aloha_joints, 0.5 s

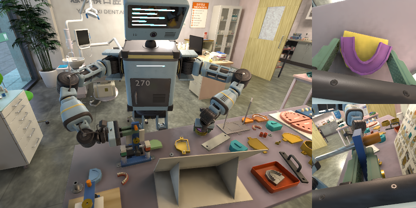R joints 99 34 -121 74 21 70 64, 480 -74 228, -25 97 1, 96 25 -12, 11. L joints 95 63 -122 119 90 -81 -138, 231 342 21, -48 11 -87, 22 98 0, 83. Torso joints 506. Base. Camera 1057 -15 678, -87 5 -48, 4 100 2
[1.661, 1.102, -2.128, 2.073, 1.576, -1.407, -2.409, 0.75, 1.734, 0.595, -2.108, 1.297, 0.371, 1.226, 1.115, 0.10, 0.506, 0.000, 0.000, 0.000]

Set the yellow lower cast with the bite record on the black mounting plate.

[1.674, 1.121, -2.121, 2.096, 1.572, -1.415, -2.401, 0.67, 1.734, 0.596, -2.107, 1.298, 0.371, 1.226, 1.113, 0.09, 0.506, 0.000, 0.000, 0.000]
